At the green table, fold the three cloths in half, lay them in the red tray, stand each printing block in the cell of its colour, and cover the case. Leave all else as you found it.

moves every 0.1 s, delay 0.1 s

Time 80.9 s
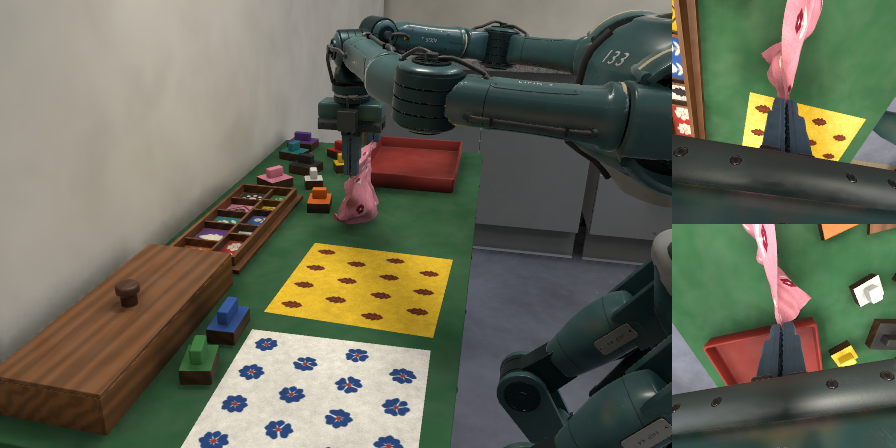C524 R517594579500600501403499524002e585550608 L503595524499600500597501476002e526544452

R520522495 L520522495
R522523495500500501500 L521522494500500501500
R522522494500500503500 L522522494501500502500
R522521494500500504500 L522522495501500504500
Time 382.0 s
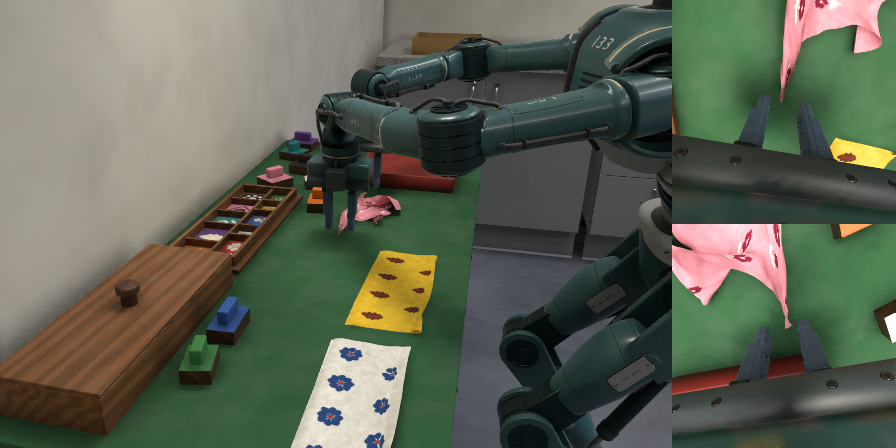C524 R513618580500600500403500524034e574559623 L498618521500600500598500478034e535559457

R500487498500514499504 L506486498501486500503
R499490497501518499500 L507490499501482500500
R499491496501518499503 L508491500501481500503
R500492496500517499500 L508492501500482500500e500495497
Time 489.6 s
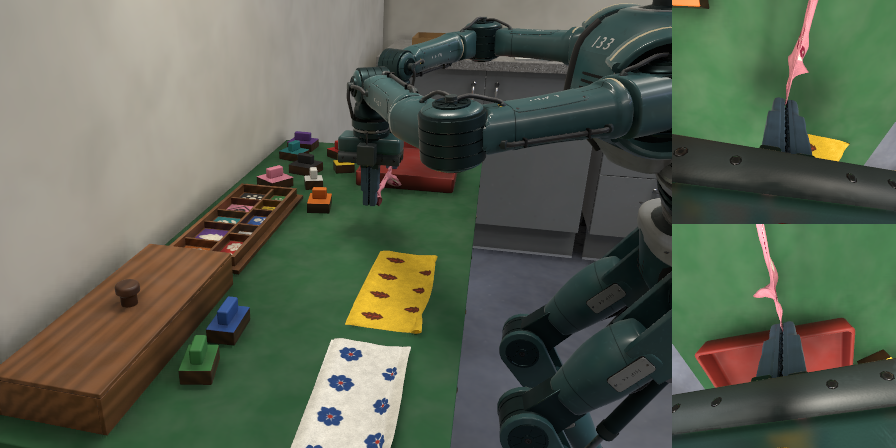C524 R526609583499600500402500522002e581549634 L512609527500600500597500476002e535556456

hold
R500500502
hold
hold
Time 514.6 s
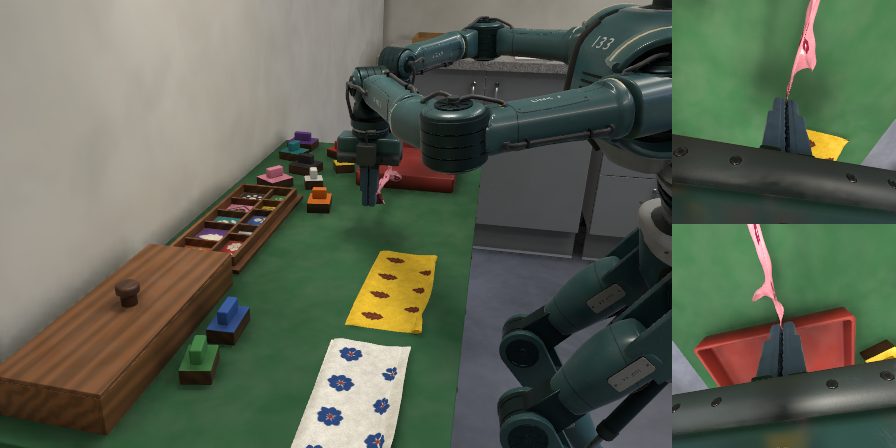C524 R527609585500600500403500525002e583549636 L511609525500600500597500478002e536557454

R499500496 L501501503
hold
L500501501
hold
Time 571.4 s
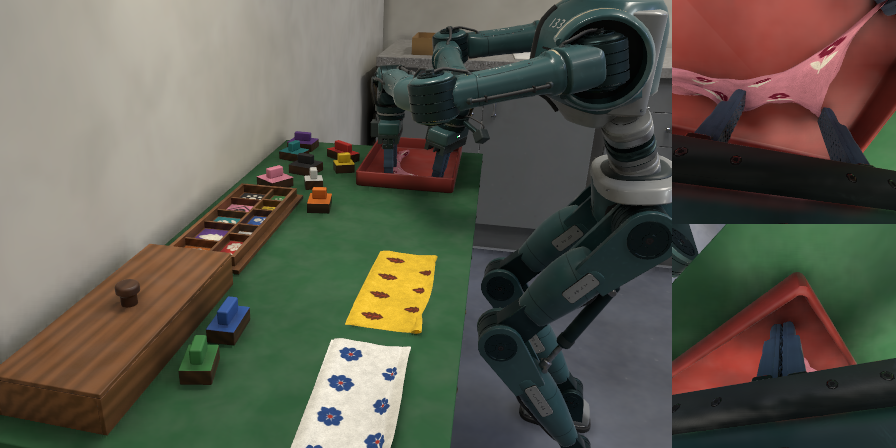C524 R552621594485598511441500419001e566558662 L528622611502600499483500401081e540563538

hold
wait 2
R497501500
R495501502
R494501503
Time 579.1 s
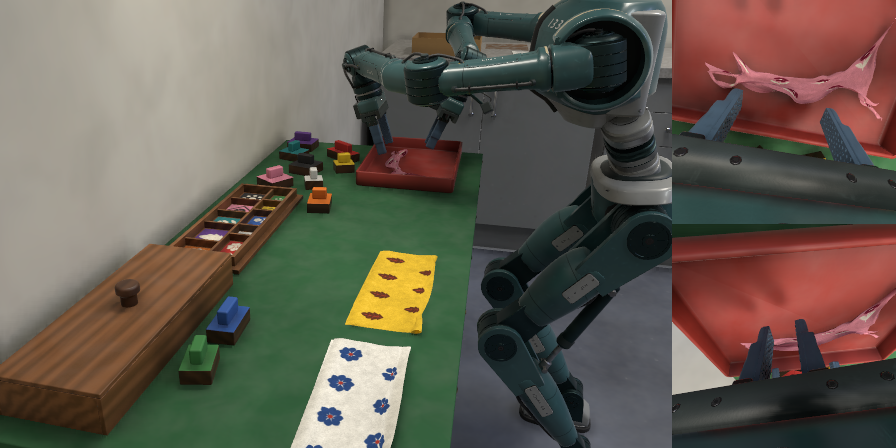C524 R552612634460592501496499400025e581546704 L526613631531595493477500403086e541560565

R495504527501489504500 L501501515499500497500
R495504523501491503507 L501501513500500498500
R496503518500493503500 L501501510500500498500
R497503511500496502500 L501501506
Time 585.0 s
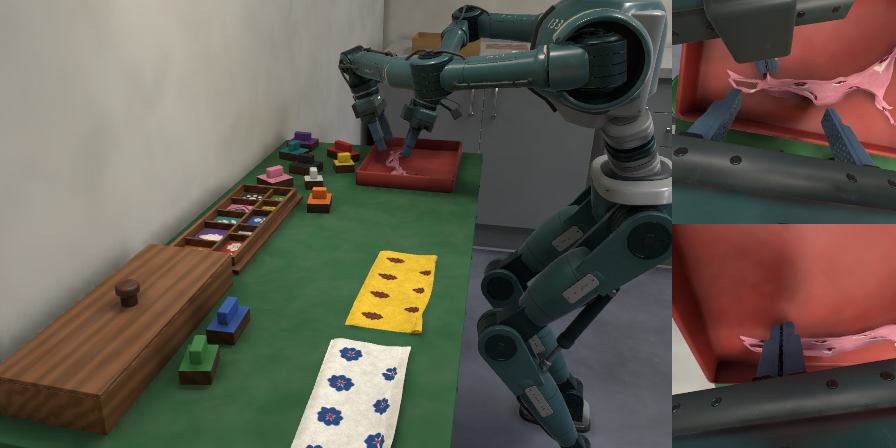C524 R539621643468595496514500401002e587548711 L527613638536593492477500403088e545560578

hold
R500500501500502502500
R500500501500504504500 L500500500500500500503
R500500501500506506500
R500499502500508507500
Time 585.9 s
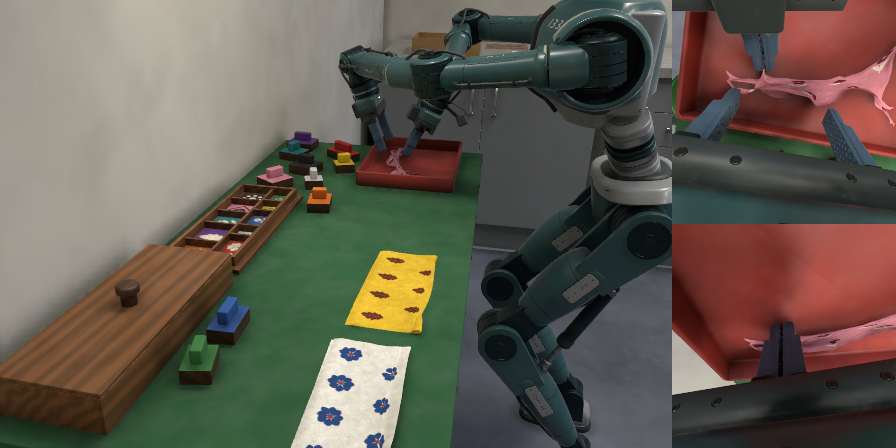C524 R539621644455589501499501400002e587550711 L527613638536593492477500403091e545560578

R501500502501508508500 L502502501501501505500
R501499501501508508500 L503503500502502507500
R501499501501509507500 L506505500502502508500
R501500501501509507500 L508506501502501508500
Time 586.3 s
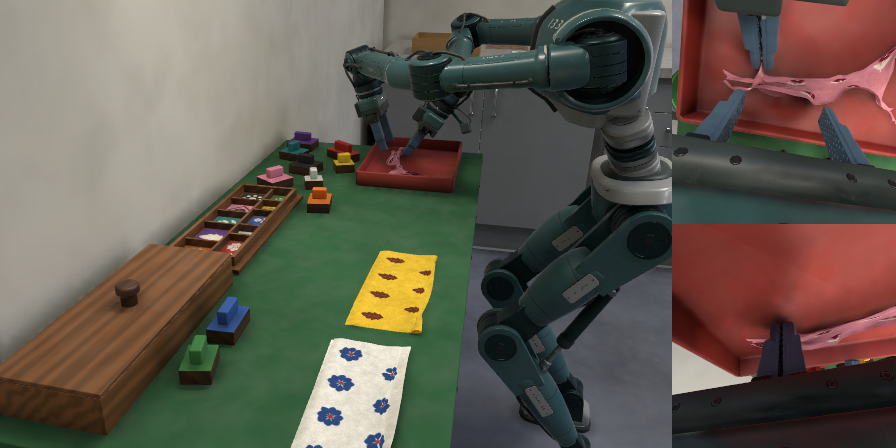C524 R539621645445583507487500401002e587553710 L527614638531595492476500403081e544560575

R501500501501507506500 L509505501502501507500
R501500501501505505500 L507504500502501505500
R501500500500503503500 L505502500
R500500500
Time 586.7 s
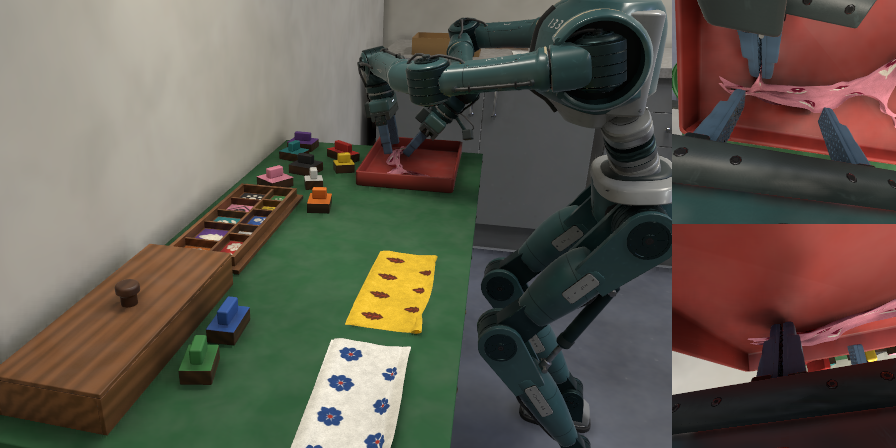C524 R540621645439578514477500403002e585556708 L531616638520598495474500403081e543561570

hold
hold
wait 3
L499500501
hold
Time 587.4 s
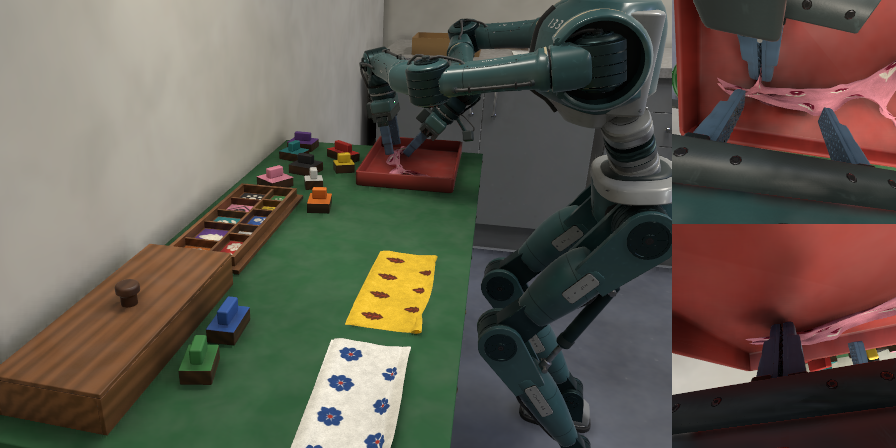C524 R540621645439578515476500403002e585556708 L531616638520598495474500403081e543561569

hold
hold
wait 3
R500500500501501500500 L503501502499498499505
R501500500501502500500 L506502504499495497503
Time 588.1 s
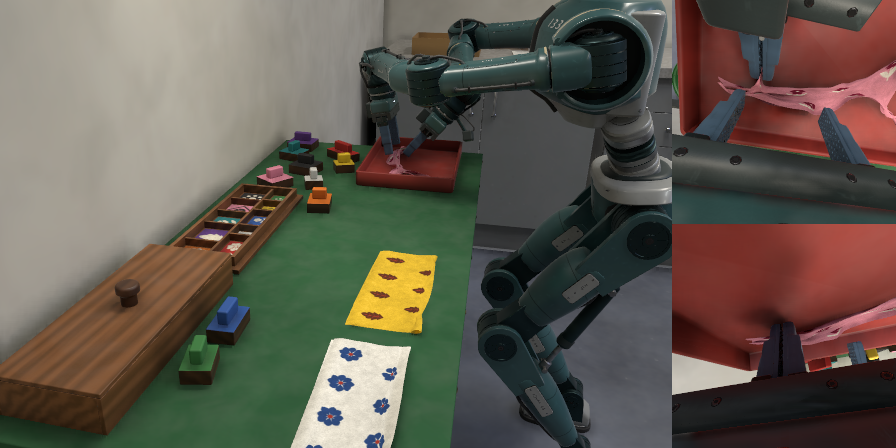C524 R540621645439578515476500403002e585556708 L531616639520598495474500403081e543561570

R501500500500503500500 L507504505499493495500
R501500500500503500500 L505506503499493495500
R500500500500503500500 L503507502
R500500500500503500500 L502508501500499499500
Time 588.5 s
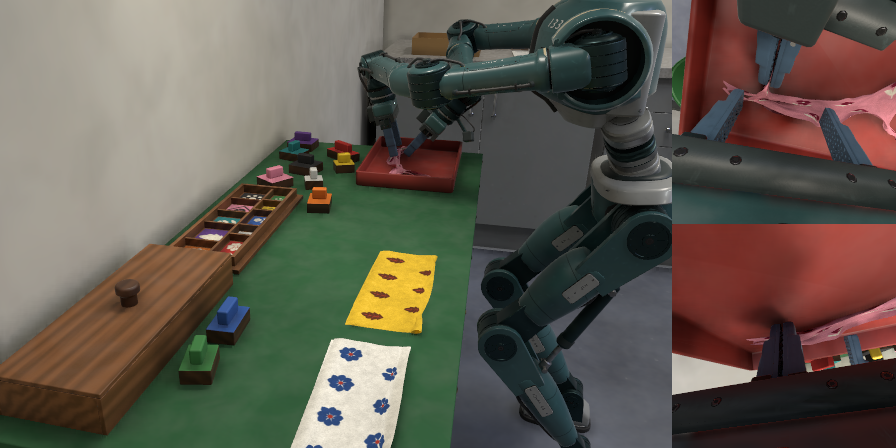C524 R540621645439578517473500404002e584557707 L533618640526596495482500402084e544563572

L500509500
R501501499500502500500 L500508500
L500505500
R500500500
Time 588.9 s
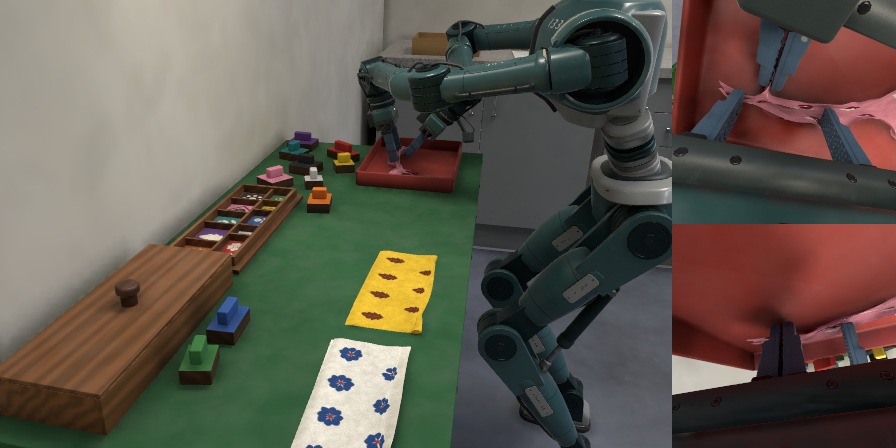C524 R540621645440577519470500405002e583557706 L534621640527596496483500401084e544565572

hold
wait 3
L500502500
L500505500
L500507500500500501500
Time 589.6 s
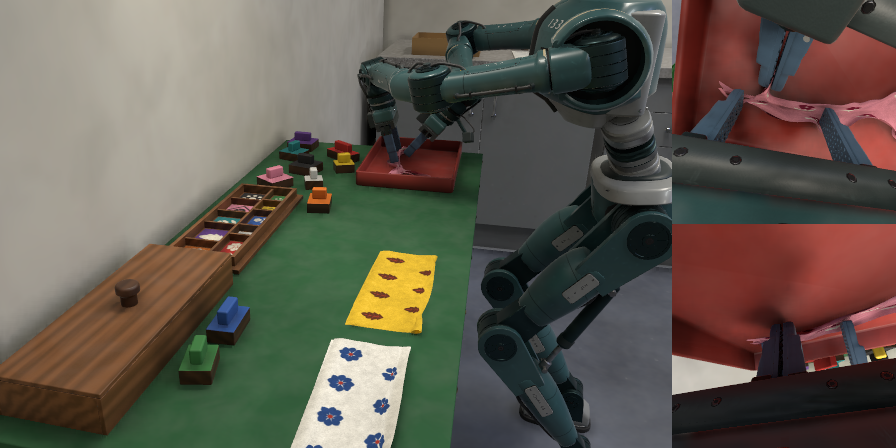C524 R540621645440578519469500405002e583557706 L534622640527596496483500401084e544565572

L500510500
L500512500
L500514500501500500500
hold
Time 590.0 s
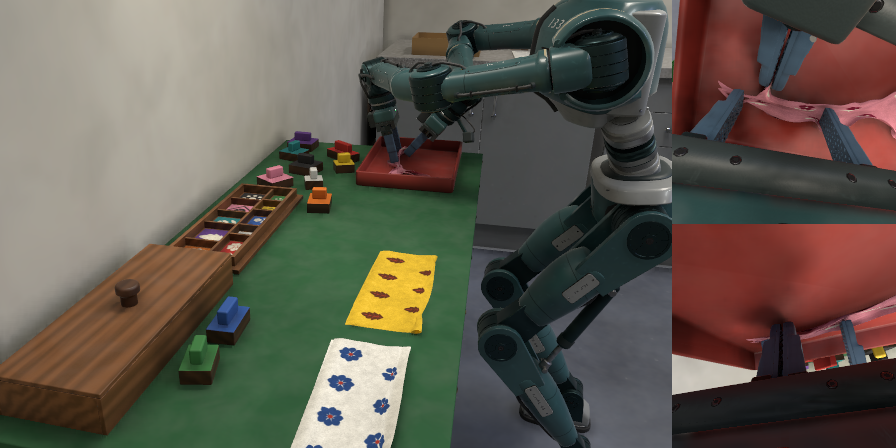C524 R541620645440577519469500405002e583557706 L534622640525597495483499401085e545565573

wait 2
R501501500 L500515500502500502500
R503500500 L500515500502500504500
R504500500 L500516499502500505500
R503501501 L500516499503500505500
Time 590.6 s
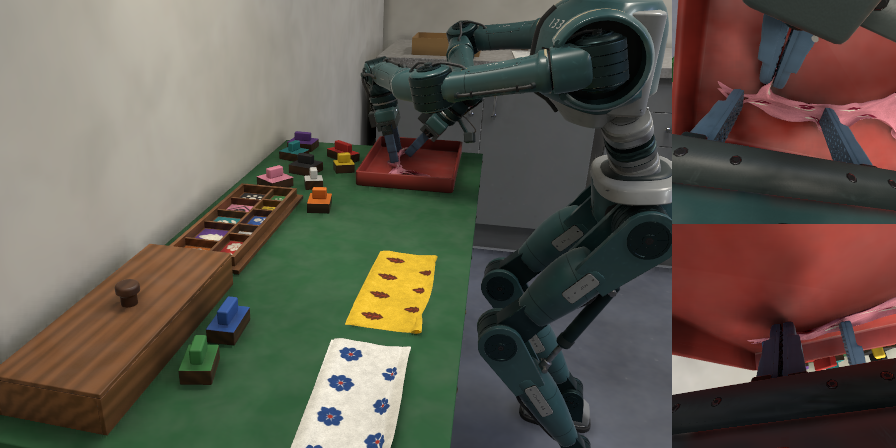C524 R542621645440577519470500405002e583558706 L534622640522597495483499401085e544565572

R504501500500499499500 L500517499502500505500e498504491
R504501500 L500517499502500505500
R504500500 L500517499502500505500
R503500500 L500518499502500505500
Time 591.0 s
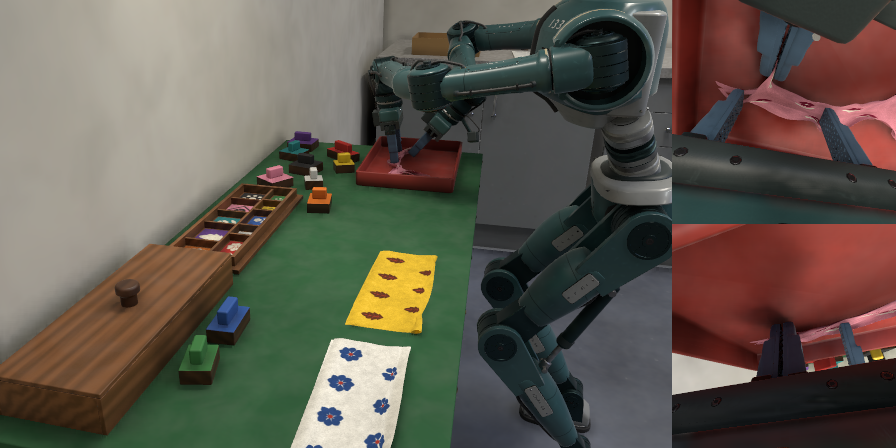C524 R544621645440578519470500404002e584558706 L533622641514599497483499401084e543564569

R504500500 L500518499502500505500
R504501500500499500500 L500519499502500504500
R502501500
hold
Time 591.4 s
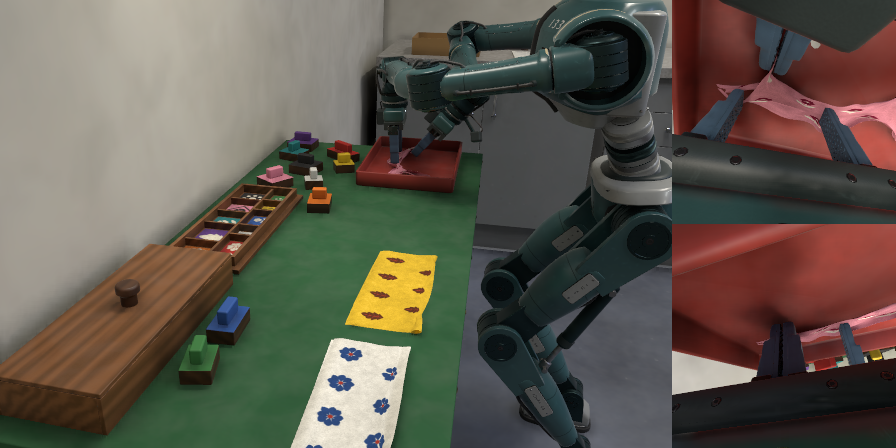C524 R545620645440578519471501404002e584558707 L533622641505600499483500401084e542563567

hold
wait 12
L500518499
L500515499502500499500
L500511499503500499500
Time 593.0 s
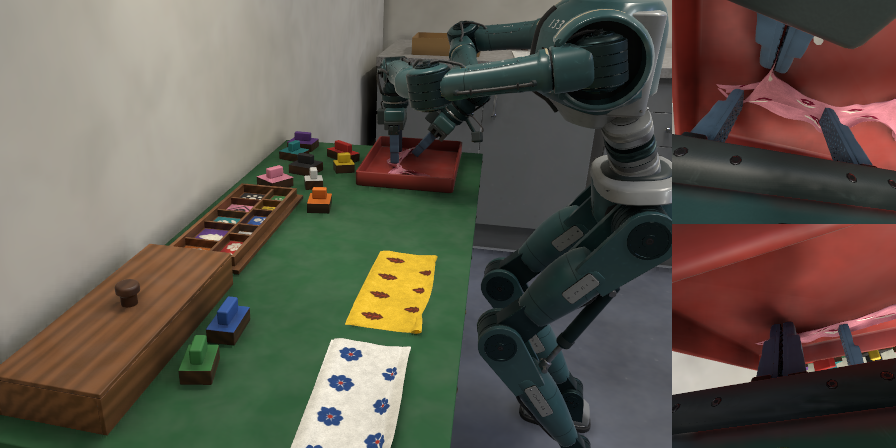C524 R546620645440578518471500404002e584558707 L533622641504600499483500401084e542563567

L500507499505500498500
L500504499506500498500
L500504499
hold
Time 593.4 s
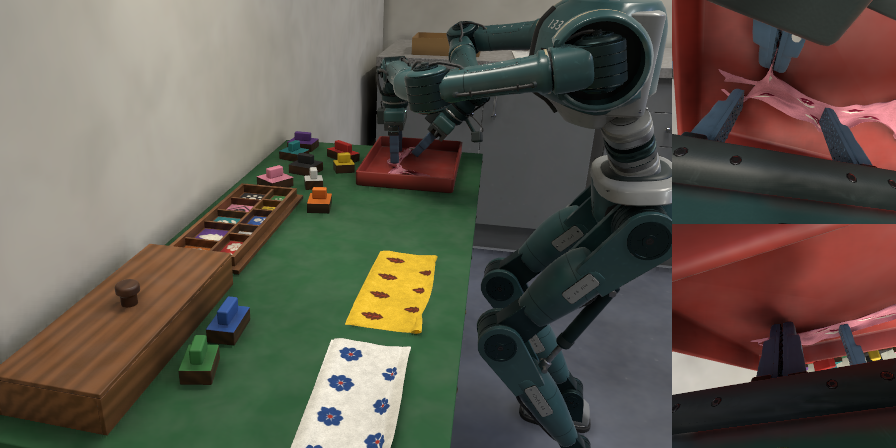C524 R546620645440578518471500404002e584558707 L533622641505600503483503401084e542564565

L500505499
hold
hold
L502505499501503499500
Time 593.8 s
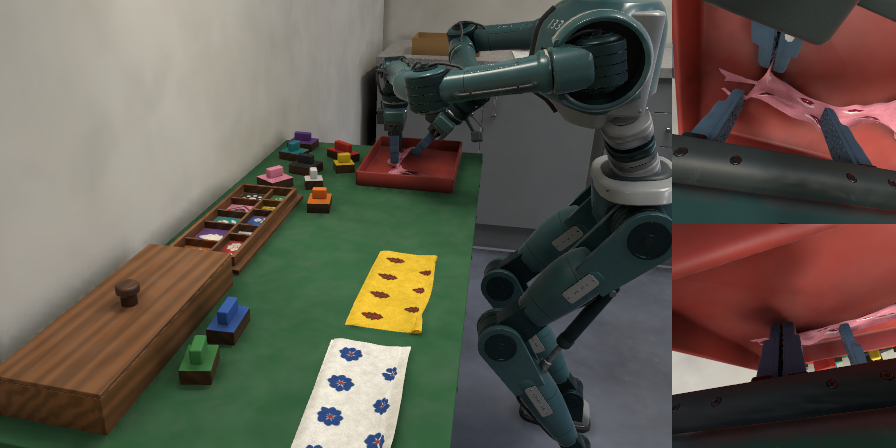C524 R545620645440578518471500404002e584558707 L533621641505600504483505402084e542564564

L503505499501507499500
hold
hold
hold
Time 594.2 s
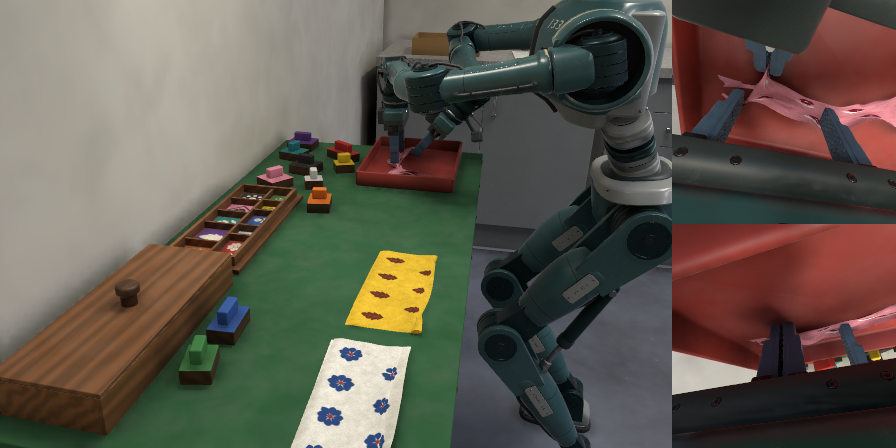C524 R545620645440578518471500404002e584558707 L534621640506600503477505403084e542564564

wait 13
L500504500503500498500
L500503500506499496500
L499502500507498495500
L499503500507498496500
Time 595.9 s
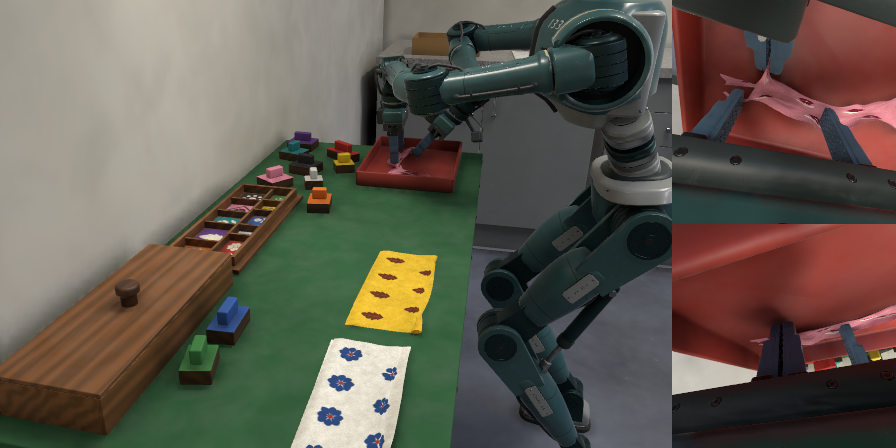C524 R545620645440578518471500404002e584558707 L534621640508599508478509403084e541564563

L500504500
hold
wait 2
L501505501502500498506
L501505503502500498511
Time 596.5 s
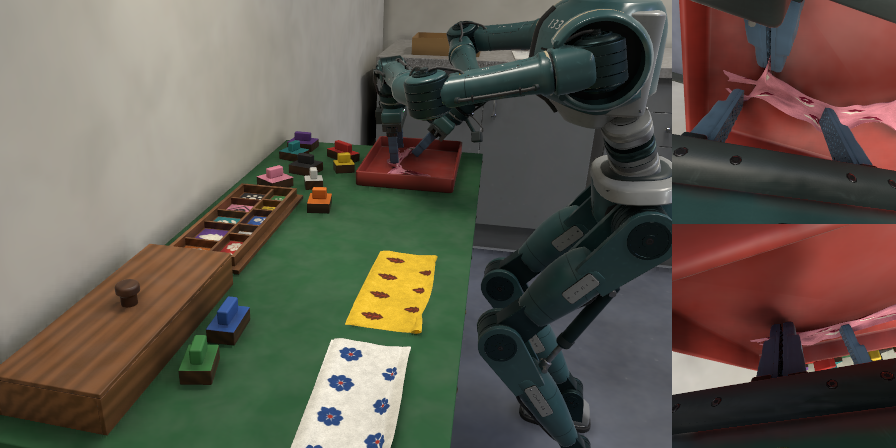C524 R545620645440578518471500404002e584558707 L534620640510599512480513403084e541565560

L501506503501500499500
L500507502
hold
L501506501
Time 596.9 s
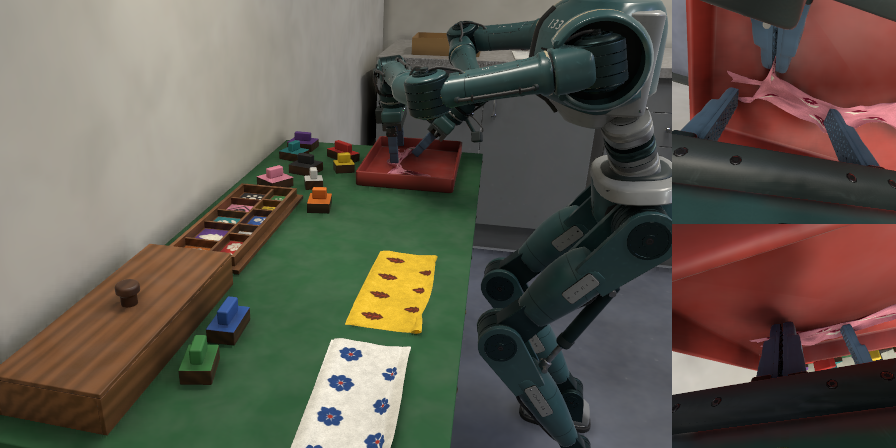C524 R546620645440578518471500404002e584558707 L534620641511599512480513403095e541565561

hold
hold
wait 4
R500500500500500501500 L501506501502500500500
R499500500500499503500 L501506501502501501500
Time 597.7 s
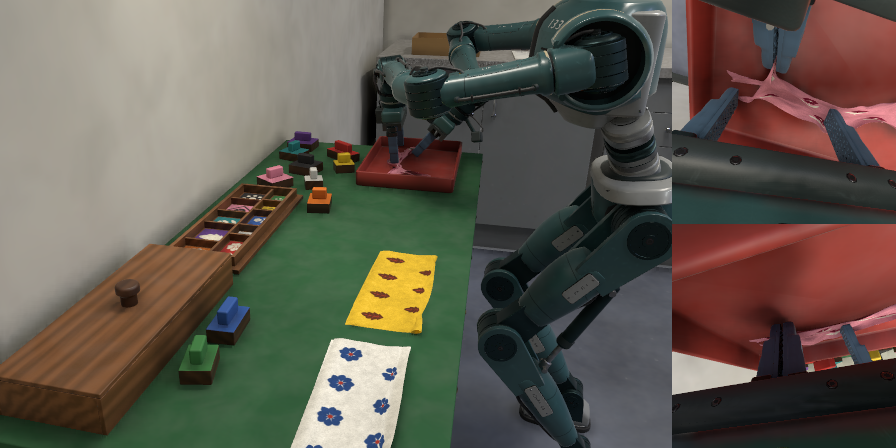C524 R545620645440578518471500404002e584558707 L534620641510599511480513403095e541565561

R499500501501499504500 L502506501502502502500
R499500501501499504500 L502506501502502502500
R499500500501498504500 L501506501503502502500
R499501500501498503500 L501506501503502502500
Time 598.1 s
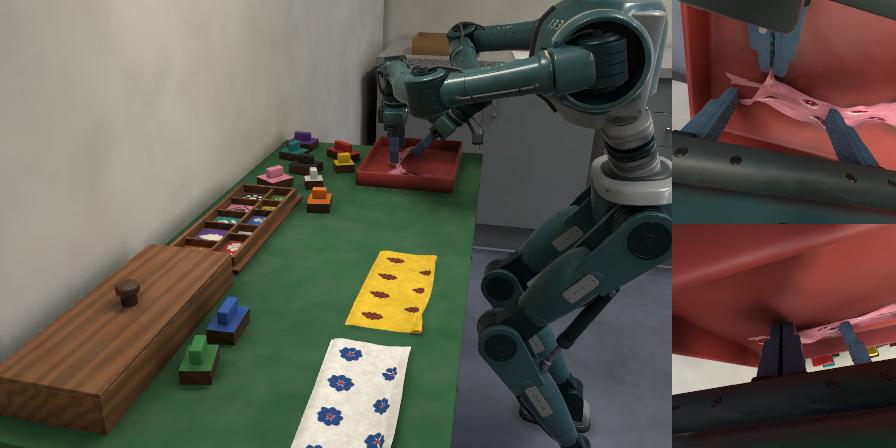C524 R545620645435574518473500404002e584558707 L534620641507599511477512403095e541565561

R499501500501499502500 L501506500
hold
hold
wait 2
L500507500499500500500
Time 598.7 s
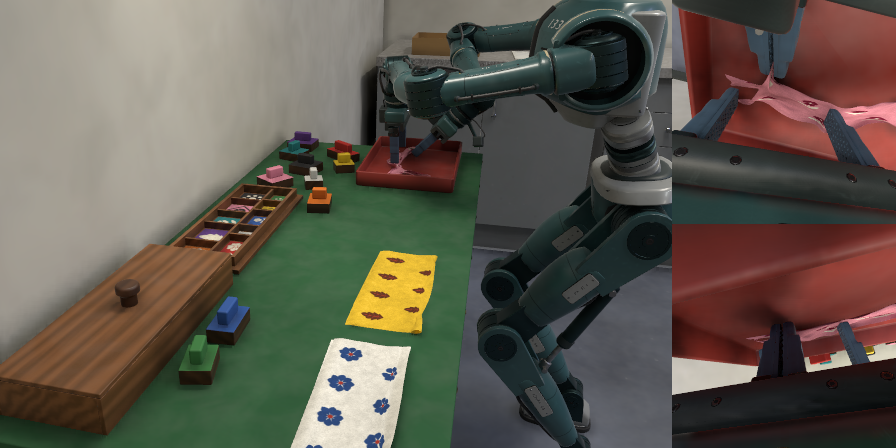C524 R545620645433572518475500403002e584559706 L535620641505599512476513404095e541565560

L500508500497500501500
L500508500496500502500
L500508500495500502503
L500508499495500502503
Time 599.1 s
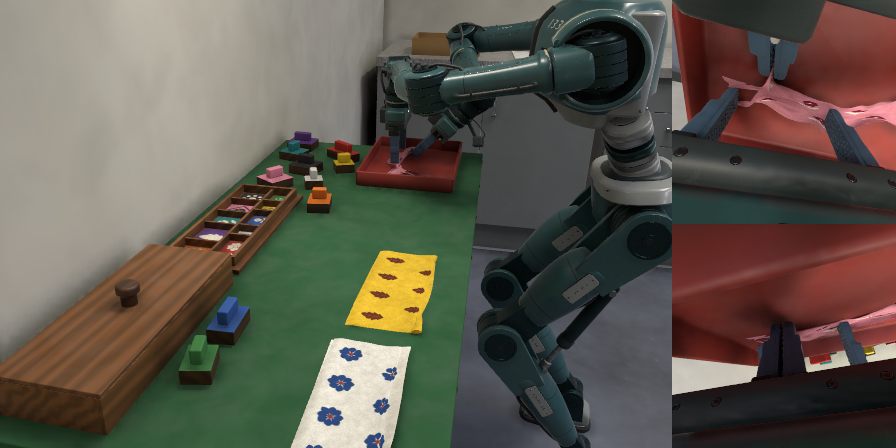C524 R545620645433572518475500403002e584559706 L535621641502600506475506403095e541564563

L500508499496500501496
L500506499498500501500
L500505499499500500495
L500505499
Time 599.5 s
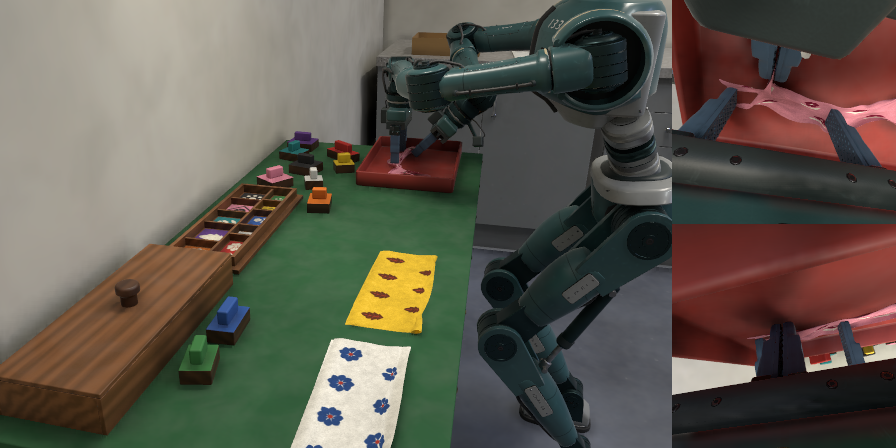C524 R545620645433572518475500403002e584559706 L535622642500600500475500403098e542563567

hold
hold
hold
hold
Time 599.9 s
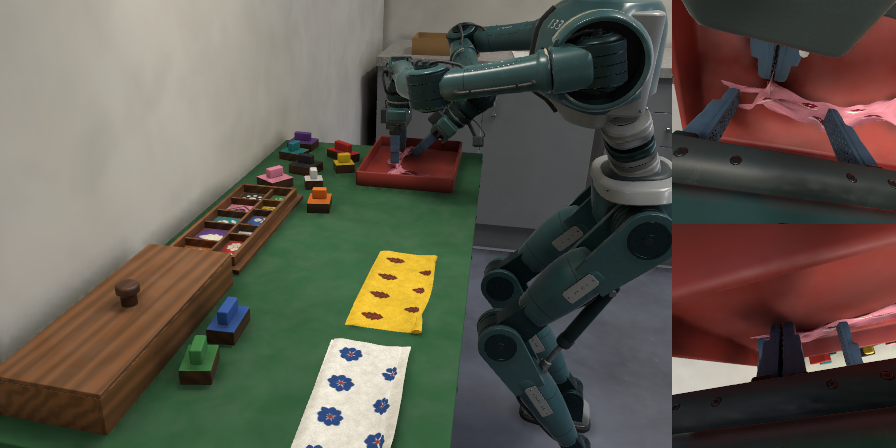C524 R545620645433572518475500403002e584559706 L535622641500600500475500403093e542563567

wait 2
L500508500
L500512500501500500504
L500515499
L500518498500500500497
L500519498e501507498
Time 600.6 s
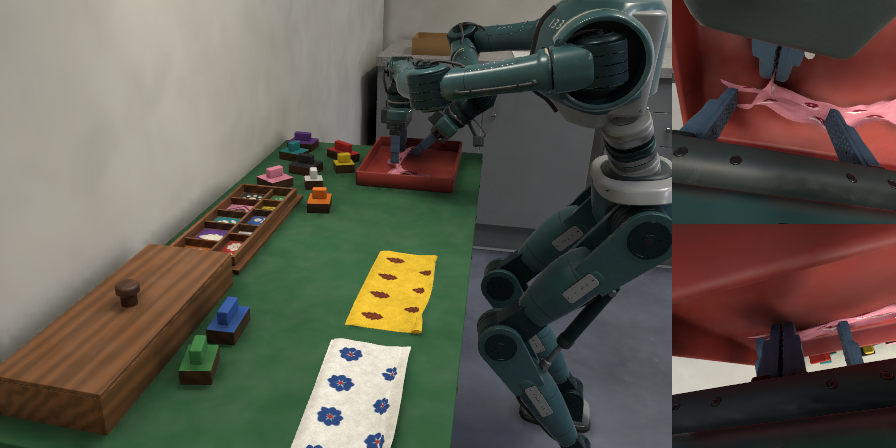C524 R545620645433572518475500403002e584559706 L535622642500600500475500403096e542563567

Le501507498
hold
hold
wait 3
R501500501499499497500
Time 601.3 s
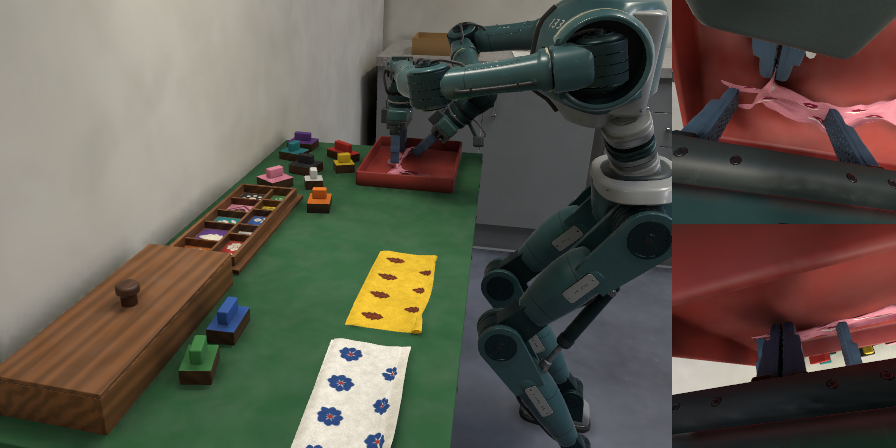C524 R545620645433572518475500403002e584559706 L535622642499600500475500403094e542563567

R504500501498498495500
R504501501498497494500
R504502501499497493500
R505501501499497493500
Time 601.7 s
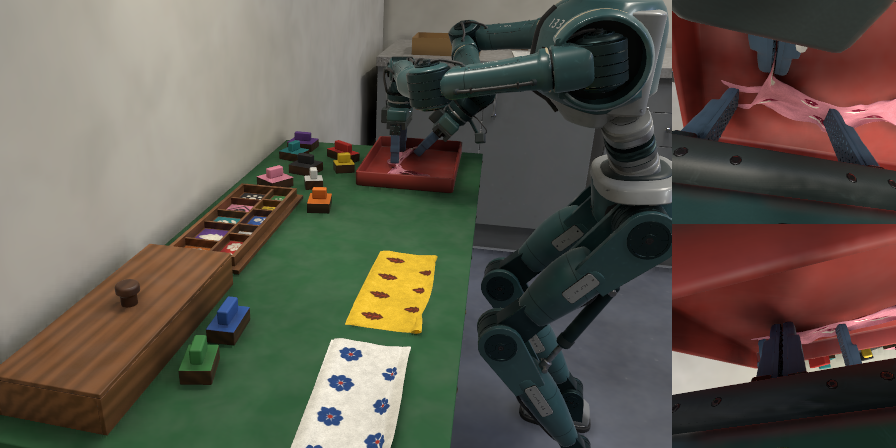C524 R547620645436576515477500403002e585557708 L535622642499600500475500403094e542563567

R505500501498497493500
R505501501498497493500
R505501501499497494500
R504501501499499496500
